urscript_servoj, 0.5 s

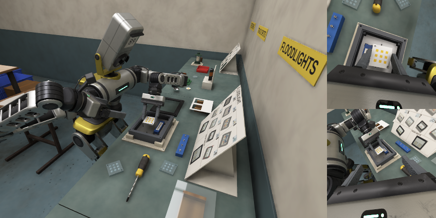R joints 87 107 -51 123 -25 78 -41, 266 -267 248, 26 81 -53, 95 -32 -4, 110. L joints 83 25 -69 128 -95 77 22, 303 -52 87, 9 -55 -83, -99 -17 1, 55. Torso joints 240. Base. Camera 646 -685 566, -34 79 -50, 91 41 4
servoj([1.5264, 1.8728, -0.8888, 2.1466, -0.4396, 1.3582, -0.7118]) # right
rq_move(0) # right
servoj([1.4552, 0.4386, -1.1975, 2.2338, -1.6649, 1.3429, 0.3827]) # left
rq_move(127) # left
set_torso([0.240])
set_base([0.000, 0.000, 0.0000])

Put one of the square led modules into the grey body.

servoj([1.5266, 1.8734, -0.8898, 2.1463, -0.4388, 1.3580, -0.7132]) # right
servoj([1.4266, 0.3728, -1.2317, 2.2329, -1.7158, 1.3031, 0.3677]) # left
rq_move(151) # left
